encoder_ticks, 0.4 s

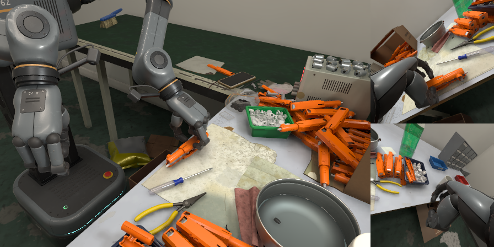R joints 96 74 -101 118 62 -80 113, 602 -249 879, 1 0 -100, 72 -70 1, 10, tips 17 28 107, 26 64 109, 6 44 75, -13 40 66. L joints 96 39 -114 92 47 -49 105, 687 36 774, 11 1 -99, -99 -7 -11, 10, tips 17 -27 107, 25 -64 109, 6 -45 63, -14 -43 56. Torso joints 512. Camera 956 -388 1192, -46 67 -57, 82 58 2
3142,2894,902,3389,2757,1138,3334,10,17,28,107,26,64,109,6,44,75,-13,40,66,3143,2489,747,3090,2586,1488,3245,10,17,-27,107,25,-64,109,6,-45,63,-14,-43,56,512

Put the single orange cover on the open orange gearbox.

3142,2894,901,3389,2757,1138,3334,10,17,28,107,25,65,109,6,44,75,-13,40,66,3133,2480,746,3078,2579,1489,3248,0,18,-31,106,25,-58,107,6,-45,63,-13,-43,56,512
